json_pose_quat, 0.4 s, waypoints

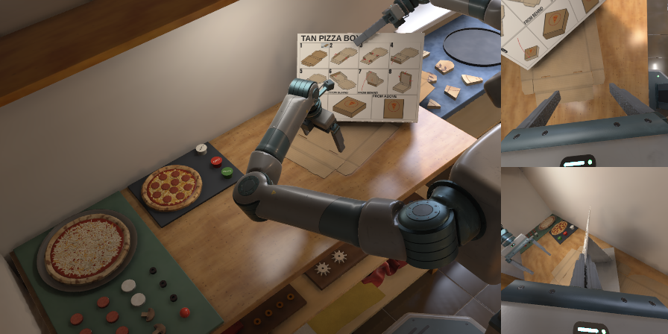R 807 -333 279, 34 77 -55, 61 -62 -49, 3. L 637 -20 142, 5 -36 -93, -98 -17 1, 122. Base. Camera -256 834 1279, 59 -38 -71, -61 -79 -9
{"right": {"position": [0.807, -0.333, 0.279], "rotation": [0.369, -0.849, -0.232, -0.299], "gripper": 0.003}, "left": {"position": [0.637, -0.020, 0.142], "rotation": [0.123, 0.753, -0.631, 0.139], "gripper": 0.122}, "base": [0.000, 0.000, 0.000]}

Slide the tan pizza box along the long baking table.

{"right": {"position": [0.806, -0.333, 0.280], "rotation": [0.371, -0.849, -0.231, -0.298], "gripper": 0.000}, "left": {"position": [0.714, -0.143, 0.092], "rotation": [0.123, 0.753, -0.630, 0.144]}}
